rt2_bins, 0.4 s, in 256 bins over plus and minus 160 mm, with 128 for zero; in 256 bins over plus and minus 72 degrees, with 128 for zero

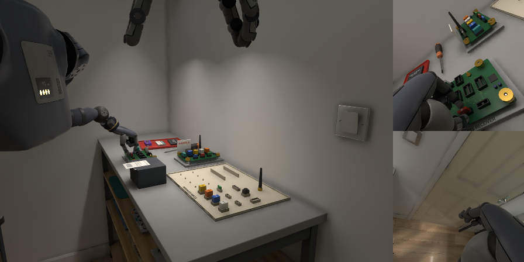R 400 -270 454, 0 0 -100, 100 0 0, 96, tips 15 -12 123, 21 106 124, 4 106 125, -13 107 122, -28 104 102. L 161 640 52, 8 4 -100, -89 -45 -9, 4, tips 15 -33 124, 16 -60 126, 7 -43 74, -10 -40 66, -21 -39 59. Base. Camera 390 -574 414, 6 97 -21, 100 -6 0

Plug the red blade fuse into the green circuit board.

0 128 128 128 128 128 128 0 128 128 128 128 128 128 128 128 128 128 128 128 128 128 128 130 129 137 125 133 135 245 128 128 128 128 128 128 128 128 128 128 128 128 128 128 128 128 128 128
